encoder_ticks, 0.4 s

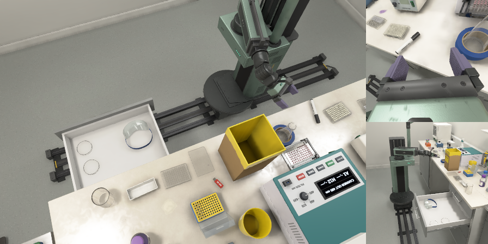R joints -70 8 8 60 -52 109, 109 540 384, -44 81 -39, 88 48 0, 94. Torso joints 603. Base. Camera 843 905 1418, -18 -39 -90, -92 39 2
1247,8,8,2733,1455,3291,94,603,0,0,2048

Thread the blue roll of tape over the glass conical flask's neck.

done
